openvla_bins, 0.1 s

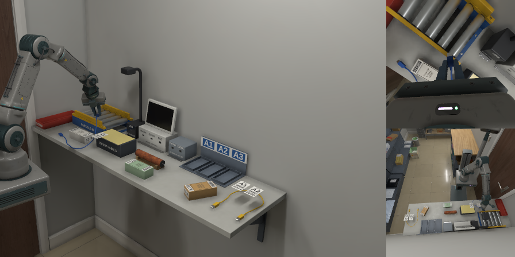R -498 -81 2181, 4 72 70, 100 -5 -1, 15. Base. Camera 913, 5 -92 -38

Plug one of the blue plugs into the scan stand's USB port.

138 130 123 127 141 135 1 128 128 128
